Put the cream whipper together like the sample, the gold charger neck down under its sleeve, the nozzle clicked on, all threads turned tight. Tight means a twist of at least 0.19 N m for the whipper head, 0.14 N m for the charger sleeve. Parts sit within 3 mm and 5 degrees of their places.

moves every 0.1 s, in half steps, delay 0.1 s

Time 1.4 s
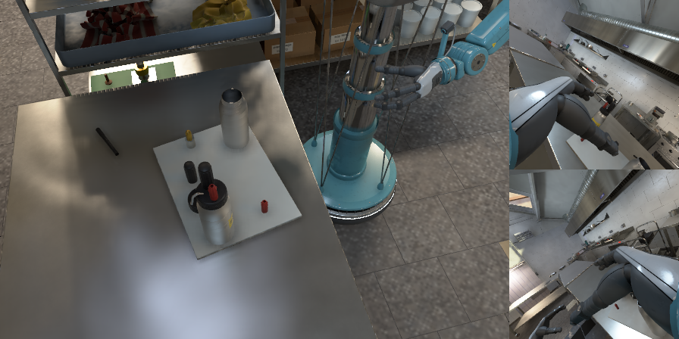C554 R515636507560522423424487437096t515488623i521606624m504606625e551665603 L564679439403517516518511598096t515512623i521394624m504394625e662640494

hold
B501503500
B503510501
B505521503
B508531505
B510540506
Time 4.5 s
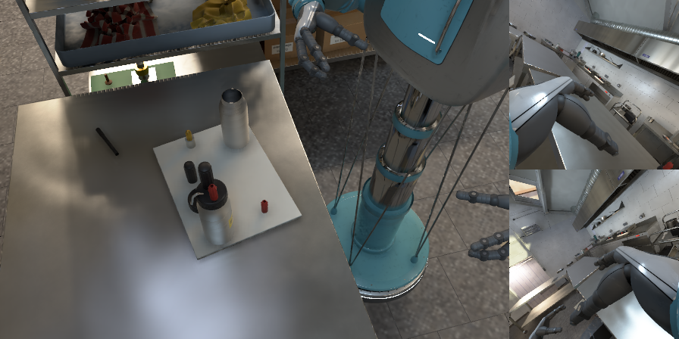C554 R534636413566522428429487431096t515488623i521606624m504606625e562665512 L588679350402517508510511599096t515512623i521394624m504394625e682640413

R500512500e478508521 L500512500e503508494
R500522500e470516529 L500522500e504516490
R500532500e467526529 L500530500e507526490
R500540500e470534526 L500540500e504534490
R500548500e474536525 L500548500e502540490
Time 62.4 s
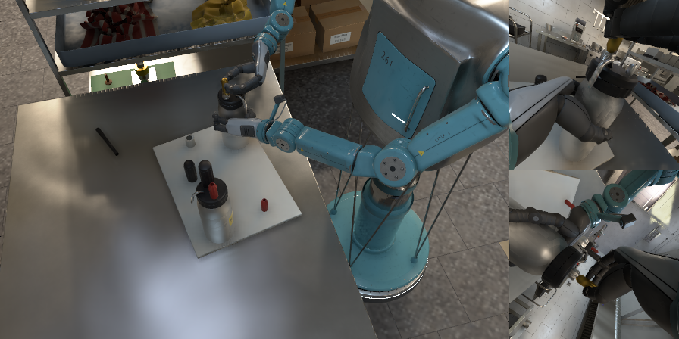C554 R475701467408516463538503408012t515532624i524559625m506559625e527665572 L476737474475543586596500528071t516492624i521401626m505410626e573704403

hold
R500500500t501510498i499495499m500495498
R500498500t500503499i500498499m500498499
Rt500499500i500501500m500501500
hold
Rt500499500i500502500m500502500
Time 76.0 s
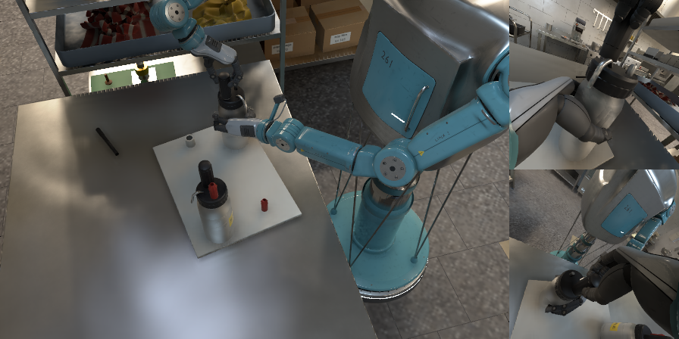C554 R473698467499600500597501475020t516529624i524565625m506564625e491639521 L476737474475543587596500528072t515492625i521401626m504410626e572704403

R500502504500606498500e528498597
R502502504500606500500
R502504504500606500500
R504504504498604500500e545488578
R504504504498596500500
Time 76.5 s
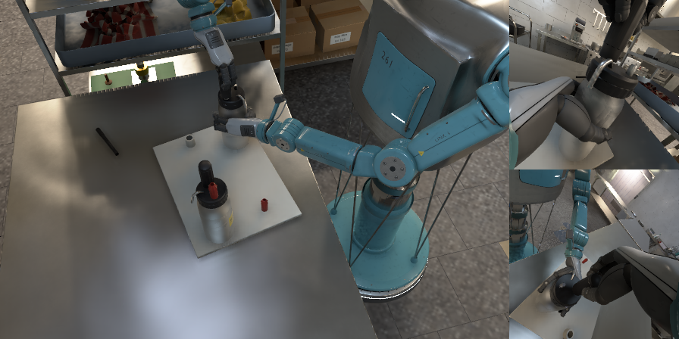C554 R473698468499600501533501406020t516530624i524565625m506565625e499638545 L476737474475543587596500528072t515492625i521401626m504410626e573704403

R504504502498588500500
R504504500500582500500
R504504500500576498500e515502523
R504504500498574498500e507518514
R504504500500580500500
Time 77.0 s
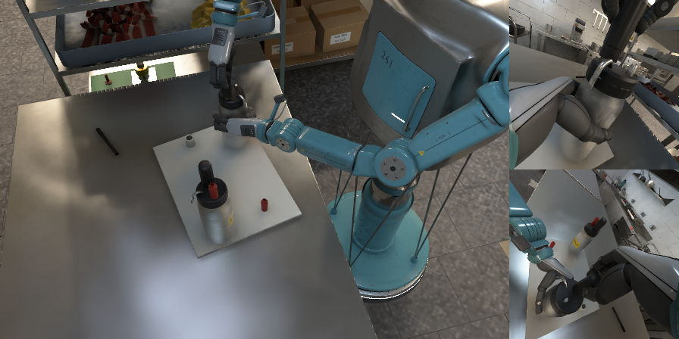C554 R474698468500600501458501409020t515530624i524565625m506565625e507635556 L476736474475543586596500528072t515492625i522401626m504410626e573704403

R504504500500584500500
R502504498500590500500
R502504498500598500500
R502502496500602500500
R502502496500604500500
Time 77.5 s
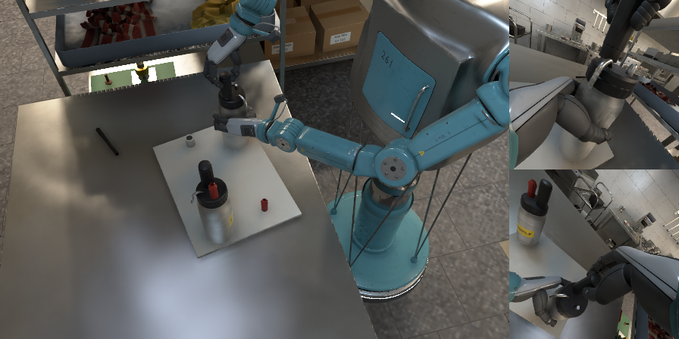C554 R474698468500600500405500469020t515530624i524565625m506565625e502636550 L476736474474543586596500528072t515492625i522401626m504411626e573704403

R502502496502606500500e458484396
R502502496502606500500
R500502496502606500500e476488397
R500502496502606500500e488470401
R500502498502600500500e497462412
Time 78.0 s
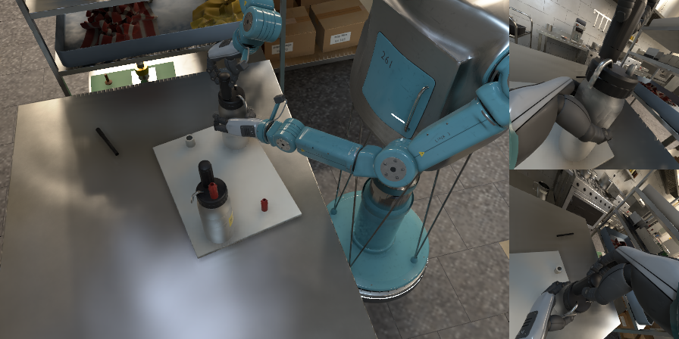C554 R474698467500600500421500561020t516530624i524566625m506565625e493633524 L476737474474543586596500528072t516492625i521401626m504411626e573705403

R500502496500582500500e504464432
R500500498500558500500 Le496496496
R500500498500530500500
hold
Rt501516495i498490497
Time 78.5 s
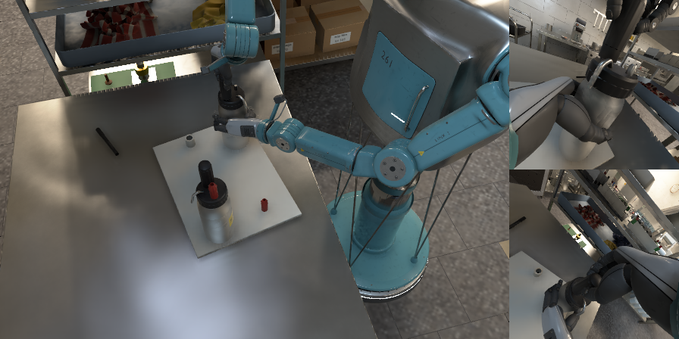C554 R473698467500600500464500593020t516530624i524566625m506565625e493626510 L476737474474543586596500528072t516492625i521401626m504411626e573704402

hold
Rt500511497i499493498m500494497
R502500498t500503500i500498500m500498500
Rt500499500i500501500m500501500
Rt500499500i500501500m500501500
R500500498t500498500i500502500m500502500
Rt500497500i500502500m500502500
R500500500500496500500m500502500
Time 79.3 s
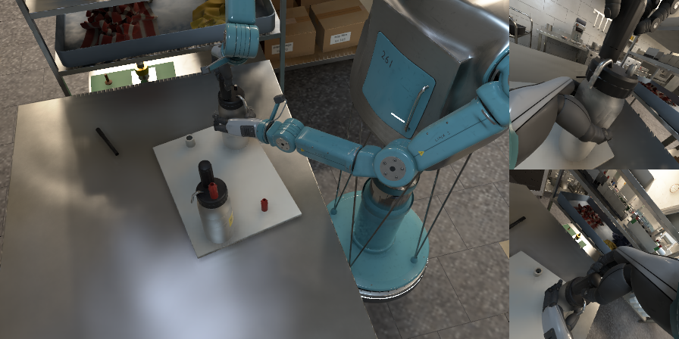C554 R474698466500600500464500593026t516528624i525569625m506568625e493626509 L476737474474543586596500528072t516492625i521401626m504410626e572704402

R500500500500482500500i500501500
R500502502500460500500
R500502502500430500500
R502500502500408500500e510482558
R502500502500400500500
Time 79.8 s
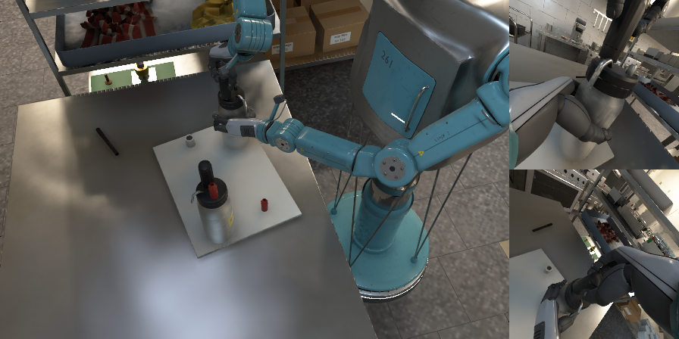C554 R474698467500600500431500572029t516526624i525570625m506569625e493625514 L476737474474543586596500528072t516492625i521401626m504411626e572704402

R502500502500398500500
R500500504500396498500
R500500504500396498500
R500500504500398500500
R500502502500400500500e538548597
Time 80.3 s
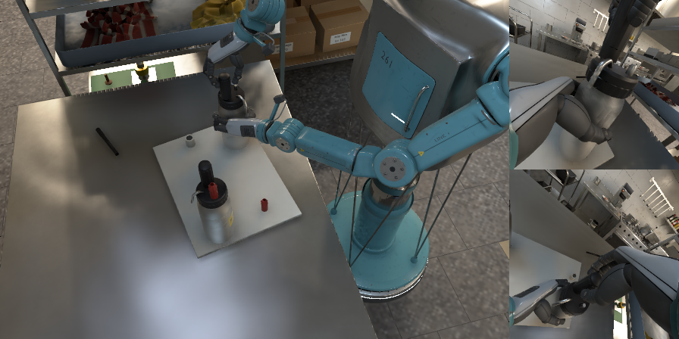C554 R474698467500600500401501485030t516526624i525571626m506570626e499626538 L476737474474543586596500528072t516492625i521401626m504411626e572704402

R498502502500404500500m500499499
R498502504500410500500i500499500
R500500502500416500500m500498499
R498500502500422500500
R496500500500426500500
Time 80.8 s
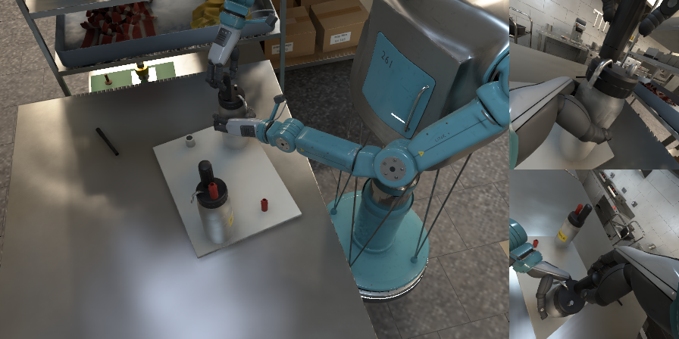C554 R474698468500600501445501417030t516526624i525570626m505570625e507635556 L476737474474543586596500528072t516492625i521401626m504411626e572704402

R496500500500426500500e490526496
R498500500500422500500m500498500e485538485 Le498496498
R498502502500418498500i500499500m500499500
R498500500500408498500
R498500498500398500500
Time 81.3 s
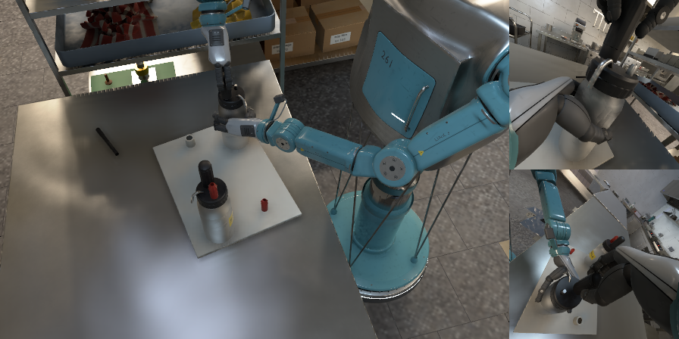C554 R473698468500600501514501401029t516526624i525570626m505569625e504640553 L476737474474543586596500528072t516492625i521401626m504410626e572704402

R498500498498394500500
R498502498500396500500
R498502498500396500500e465500405
R498500498500396500500m500501500
R498500498502396502500t500499500e480488403
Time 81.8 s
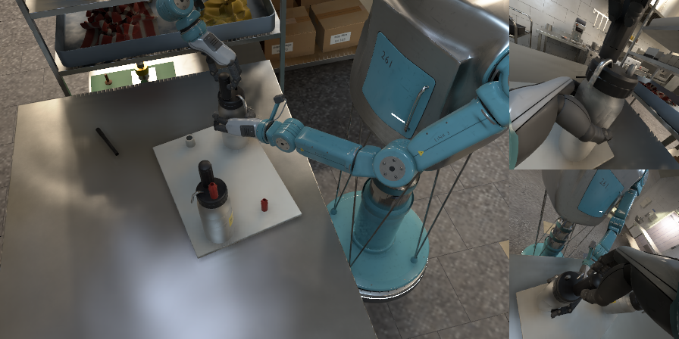C554 R473698468500600499589499455028t516526624i525569626m505568625e494643532 L476737474475543586596500528072t516492625i521401626m504410626e572704402

R498502498502396502500i499500500m501501501
R498500498502396502500t499499500i499501500
R500500498502406502500t499499500m501500500e498478438
R498500500502432502500
R498498502502460502500
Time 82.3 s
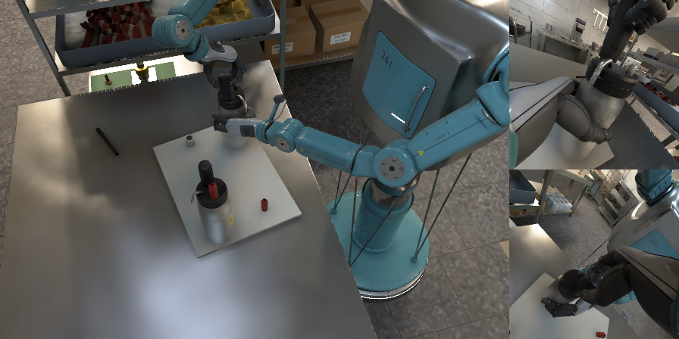C554 R473698467500600500590500543030t515524624i524570626m506569625e490641510 L476737474475543586596500528072t516492625i521401626m504410626e572704402

R498500502500482500500
hold
hold
R502502500t500502500i500498500m500499500
R506502500t500505500i500494500m500495500
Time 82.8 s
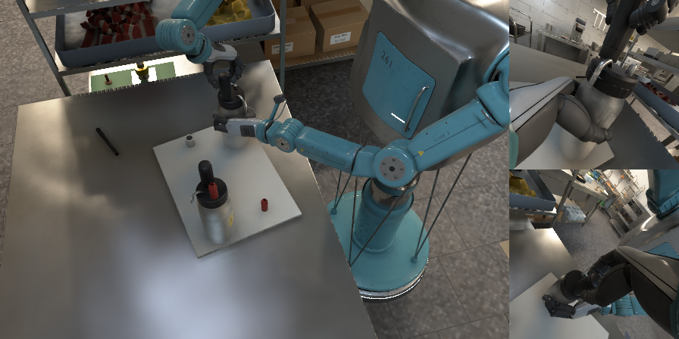C554 R473698467500600500584500554031t515524624i524570626m507569625e491639508 L476737474475543586596500528072t516492625i521401626m504410626e572704402

hold
Rt500499500i500494500m500495500
Rt500499500i500499500m500495500
R500502502m500495500
Rt500502500i500497500m500500499
